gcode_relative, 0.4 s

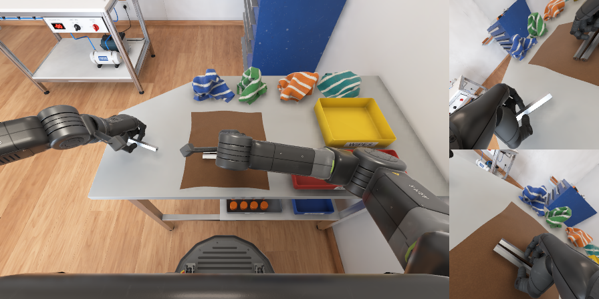R 405 -2 13, 0 0 -100, 100 0 0, 12, tips 17 28 107, 18 66 108, 6 44 74, -10 40 64, -22 39 58. L 429 270 43, 0 0 -100, -93 38 0, 4, tips 18 -33 106, 18 -59 108, 6 -45 63, -10 -43 56, -22 -41 51. Base. Head 0 55. Camera 88 2 554, 53 0 -85, 0 -100 0

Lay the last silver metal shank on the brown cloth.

T1 G91 G1 X0.4 Y-1.2 Z9.1 A0.0 B0.5 C0.0 S12.0
T1 M100 (ring) 0.0 0.1 1.0
T1 M100 (little) 0.3 -0.1 1.3
T2 G91 G1 X0.0 Y0.0 Z0.0 A0.0 B0.0 C0.0 S0.0
